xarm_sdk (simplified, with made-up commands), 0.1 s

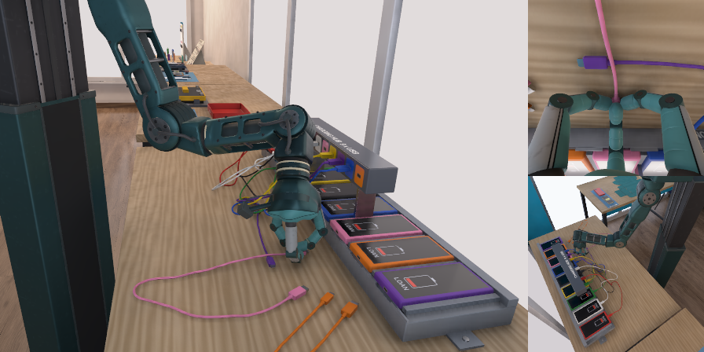R 514 -61 0, 16 10 -98, -4 99 9, 6, tips 0 -15 137, 14 8 137, 3 -2 130. Base. Camera 631 -717 412, -27 89 -36, 95 30 4
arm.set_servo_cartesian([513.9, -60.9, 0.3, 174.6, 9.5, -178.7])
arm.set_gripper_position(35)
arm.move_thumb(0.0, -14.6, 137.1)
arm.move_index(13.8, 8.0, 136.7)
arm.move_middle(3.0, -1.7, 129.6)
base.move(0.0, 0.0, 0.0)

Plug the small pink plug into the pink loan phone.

arm.set_servo_cartesian([513.9, -59.8, 3.8, 174.6, 9.5, -178.7])
arm.set_gripper_position(0)
arm.move_thumb(0.0, -4.8, 130.5)
arm.move_index(1.8, 1.0, 128.2)
arm.move_middle(4.6, -3.2, 128.1)
